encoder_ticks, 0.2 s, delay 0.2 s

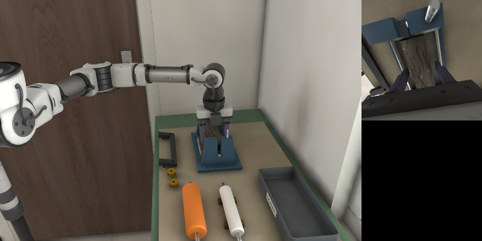R joints -61 85 89 91 -84 -90 73, 777 150 61, 1 0 -100, 97 -22 1, 66. Torso joints 636. Base. Camera 463 -614 583, 22 85 -48, 96 -28 -5
1351,3013,3066,3081,1087,1025,2884,66,636,0,0,2048

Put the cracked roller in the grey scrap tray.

1351,3013,3066,3081,1087,1025,2884,36,636,0,0,2048
